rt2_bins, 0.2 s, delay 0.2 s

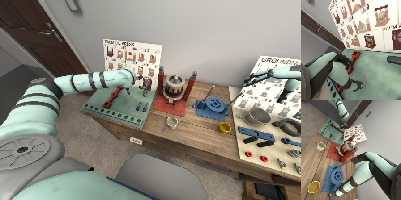R 466 -254 293, -1 0 -100, 50 87 0, 81, tips 13 -10 103, 18 89 104, 3 90 105. L 486 321 101, 0 -1 -100, -47 -88 0, 56, tips 13 -5 104, 18 -74 105, 4 -73 105. Base. Head 18 46. Camera 149 24 569, 54 21 -81, 30 -95 -5

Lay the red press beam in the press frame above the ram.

0 128 128 128 128 128 128 0 128 128 128 128 128 128 128 128 128 127 159 114 127 128 160 77 128 128 128 128 128 128 128 128 128 128 128 128 128 128
